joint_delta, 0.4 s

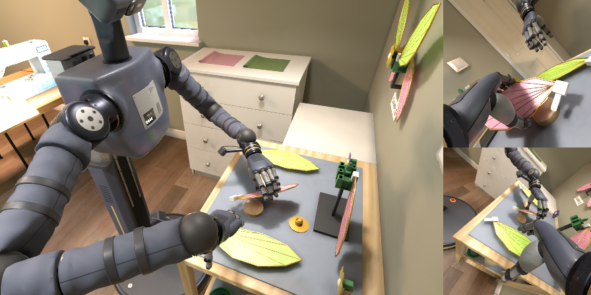R joints 38 74 -43 114 107 -67 -56, 411 -272 924, 1 2 -100, 10 99 2, 96, tips 15 -15 122, 21 107 124, 4 108 124, -13 109 121, -28 107 101. L joints 23 30 -48 108 56 -26 -26, 493 -37 874, 37 -51 -78, -32 71 -62, 86, tips 16 4 124, 21 -99 125, 4 -95 125, -13 -98 121, -28 -93 108. Torso joints 688. Base. Camera 539 -622 1500, -24 77 -60, 96 27 -4

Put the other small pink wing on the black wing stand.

Rt500499500i500501499m500500500r500500500l499501500 L552562386432655851472485t500489501i500505501m500502500r500502500l500500500 B500500500
